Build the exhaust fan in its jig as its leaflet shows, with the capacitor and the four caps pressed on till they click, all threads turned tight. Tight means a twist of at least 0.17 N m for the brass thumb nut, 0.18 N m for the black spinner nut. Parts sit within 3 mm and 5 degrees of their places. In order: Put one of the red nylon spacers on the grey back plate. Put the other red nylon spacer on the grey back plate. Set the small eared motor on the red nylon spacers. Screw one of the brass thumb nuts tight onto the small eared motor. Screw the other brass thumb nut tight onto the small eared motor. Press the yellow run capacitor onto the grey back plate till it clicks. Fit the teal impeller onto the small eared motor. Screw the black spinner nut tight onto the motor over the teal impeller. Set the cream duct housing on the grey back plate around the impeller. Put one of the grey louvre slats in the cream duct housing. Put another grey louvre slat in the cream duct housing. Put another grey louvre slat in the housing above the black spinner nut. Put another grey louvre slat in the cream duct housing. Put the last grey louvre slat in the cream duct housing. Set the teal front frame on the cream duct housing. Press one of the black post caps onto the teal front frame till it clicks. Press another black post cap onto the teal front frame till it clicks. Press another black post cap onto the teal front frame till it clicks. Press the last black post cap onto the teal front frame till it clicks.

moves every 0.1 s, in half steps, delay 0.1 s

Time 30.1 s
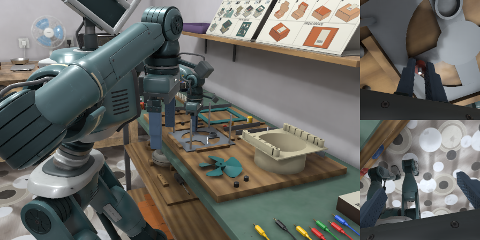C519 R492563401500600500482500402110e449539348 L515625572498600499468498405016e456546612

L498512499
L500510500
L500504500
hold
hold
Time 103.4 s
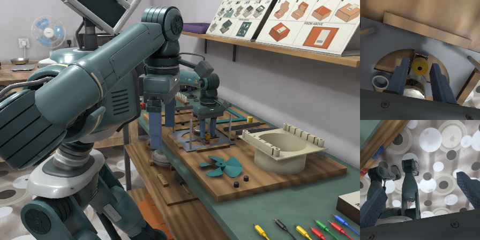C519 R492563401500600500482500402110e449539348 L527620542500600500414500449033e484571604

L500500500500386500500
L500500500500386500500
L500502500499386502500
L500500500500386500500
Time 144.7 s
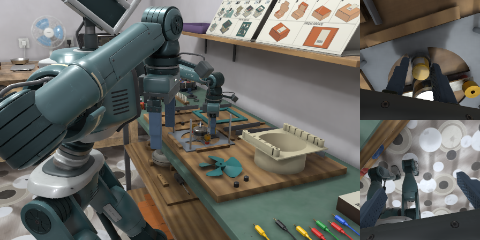C519 R492563401500600500482500402110e449539348 L534623563500600500484500401034e475561609

L500500500500500500466
hold
hold
hold
hold
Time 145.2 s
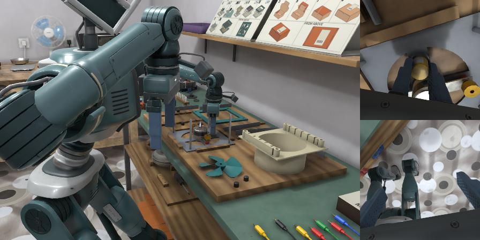C519 R492563401500600500482500402110e449539348 L534623562500600499484499401024e475561609

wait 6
L502498501
hold
hold
L502498501500500500540
L502498501500500500540
L500498500500500500540
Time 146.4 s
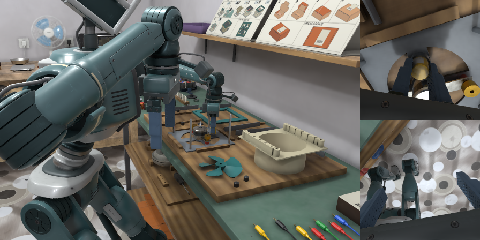C519 R492563401500600500482500402110e449539348 L534622562500600499484499401029e475561609

L498498499502500501540
L500500500502500501540
L500500500500500500540
L500500500500500500540
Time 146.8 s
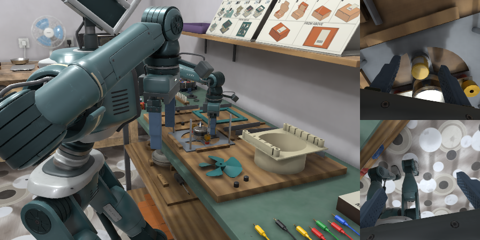C519 R492563401500600500482500402110e449539348 L534622562500600500484500401065e476561609

L500500500500500500536
L500500500
hold
hold
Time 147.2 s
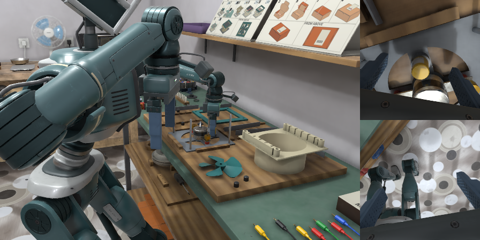C519 R492563401500600500482500402110e449539348 L534622562500600500484500401101e476561609

hold
L500498500
L500480500
L501460498
L501446493
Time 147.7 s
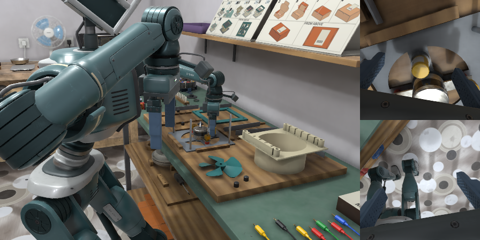C519 R492563401500600500482500402110e449539348 L534621562500600500484500401105e476561609

L500444482500502503500
L497460456501504506500
L495480428504508508500
L494496407504510511500e582568448
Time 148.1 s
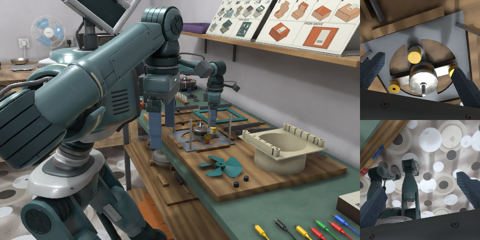C519 R492563401500600500482500402110e449539348 L534610558498600500483500401105e479564608

L493500396505510512500e591546440
L493498393505510512500e592520436
L491500394505510512500e589506431
L493506396504510511500e583492428
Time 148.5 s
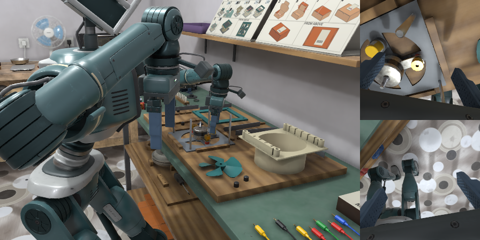C519 R492563401500600500482500402110e449539348 L532609538491599505475502403105e497574596

L493512396504512511500e578482424
L495514397505512512500e575474419
L493516398507510511500e569470414
L493518398505510509500e561464410
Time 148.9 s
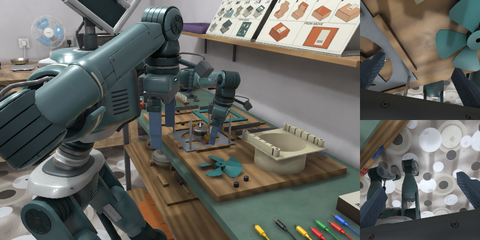C519 R492563401500600500482500402110e449539348 L531611516483598510467504406105e514571579

L492520400505510509500e555458403
L493520408505510509500e542468408
L495520421505508507500
L496520445503506505500
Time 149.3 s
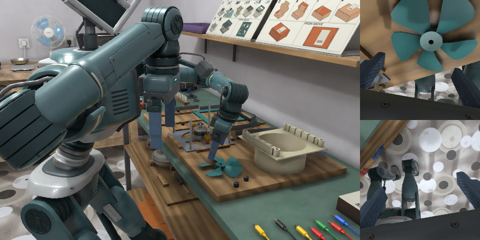C519 R492563401500600500482500402110e449539348 L530615495476596517460506409105e526563559

L498518467
L499512486
hold
hold
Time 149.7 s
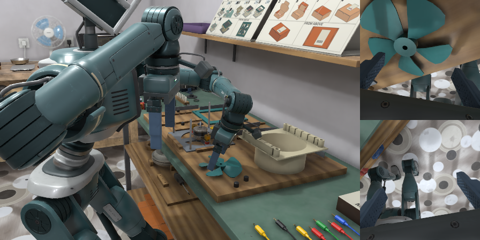C519 R492563401500600500482500402110e449539348 L529618487474595519457507410105e528565550

hold
L503516503499502502500
L503532505
L502536507
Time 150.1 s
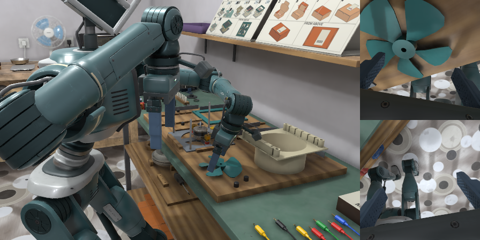C519 R492563401500600500482500402110e449539348 L529621487474595519457506410105e528565550

L500526503
L500514500
hold
L500502500
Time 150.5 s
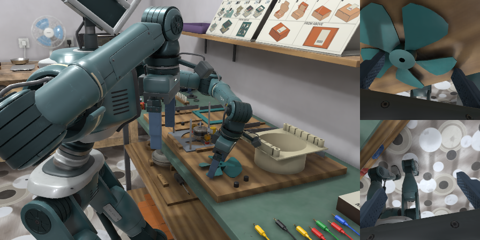C519 R492563401500600500482500402110e449539348 L530625488474595519457506410105e528568551

hold
L500500500500500500460
L500500500500500500460
L500500500500500500460
L500500500500500500460
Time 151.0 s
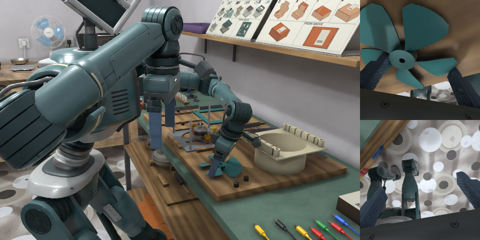C519 R492563401500600500482500402110e449539348 L530625488474595519457506410092e528568551

L500496500500500500490
L499480504500502500490
L498458512500502500490
L496436530500504500500e499456533
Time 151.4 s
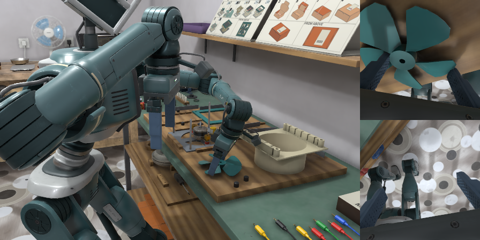C519 R492563401500600500482500402110e449539348 L529623488474595519456506410091e528568551

L490422549500506500500e495430550
L487416562500508500500e489418561
L485414565500508500500e479424563
L485416568499508502500e472428562
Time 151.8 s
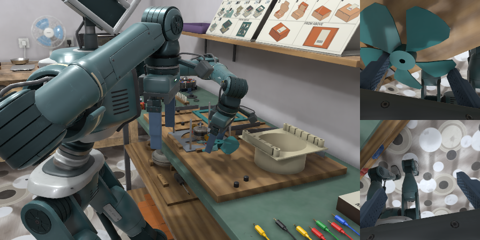C519 R492563401500600500482500402110e449539348 L527607499476595520452506412091e526555560

L484420570500508503500e466430560
L483434574502510501500e460440561
L482454581502510501500e454468568
L480476593500512500500
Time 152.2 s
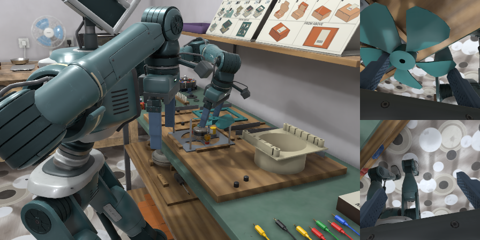C519 R492563401500600500482500402110e449539348 L524592514477595521446506416091e519541573

L478490601500512500500
L477498606500512500500
L477500606502512501500
L477508600502514501500
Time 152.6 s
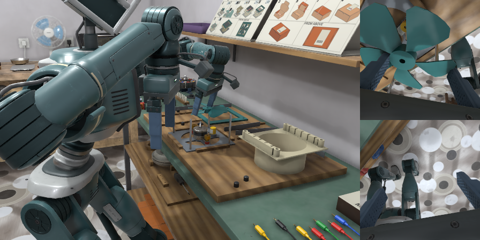C519 R492563401500600500482500402110e449539348 L519590535479595522439505421091e506542591

L480520590503512500500
L485544568501508498500
L491562545500506500500
L495556522
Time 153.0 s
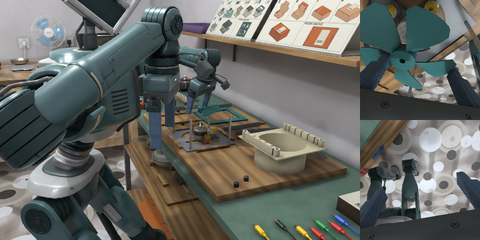C519 R492563401500600500482500402110e449539348 L515596552480595524433505426091e490548603

L498540509
L500520503501500498500
hold
L500500500
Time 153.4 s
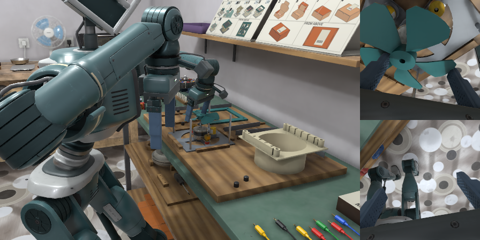C519 R492563401500600500482500402110e449539348 L515604554481595524433505426091e487551605

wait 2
L500500500500498500500
L501502498500496500500
L501502498500496500500
L501502498502496501500
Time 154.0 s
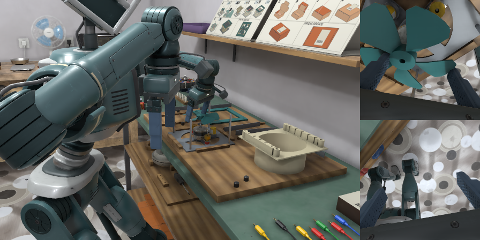C519 R492563401500600500482500402110e449539348 L515604554480595524434505425091e487551605

L501502498502496501500
L501504498500496500500
L500504500500496500500
L500502500500496500500
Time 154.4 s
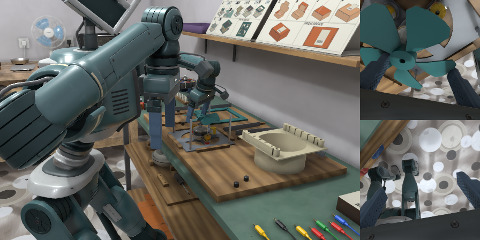C519 R492563401500600500482500402110e449539348 L515605554479595524436505423091e488551605

L500504500
L500508500
L500512500
L500512500
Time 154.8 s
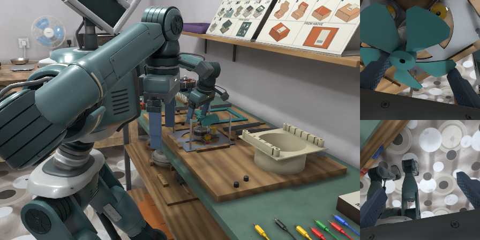C519 R492563401500600500482500402110e449539348 L515606554479595524437505422091e488551605

L498510499
L500510500
L500512500
L500510500
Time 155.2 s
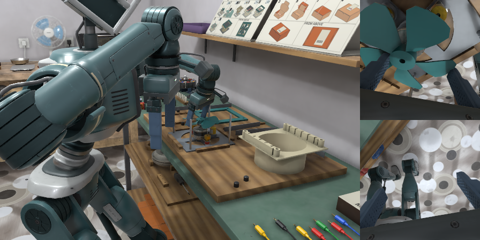C519 R492563401500600500482500402110e449539348 L515608554479595524437505422091e488552605

L500510500
L500510500
L500510500
L500510500
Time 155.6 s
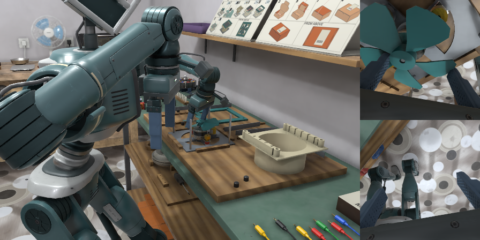C519 R492563401500600500482500402110e449539348 L515610554479595524437505422091e488552605

L500510500
L500510500
hold
hold
